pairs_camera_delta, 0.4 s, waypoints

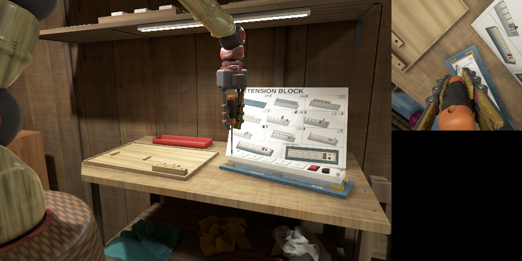R 122 -23 895, 3 98 21, 90 -11 41, 27. Base. Camera 1130, -2 -98 -21

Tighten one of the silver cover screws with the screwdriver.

position x=-1 y=-1 z=+0 rotation rx=+1.1 ry=+39.9 rz=+8.6 grip=-27
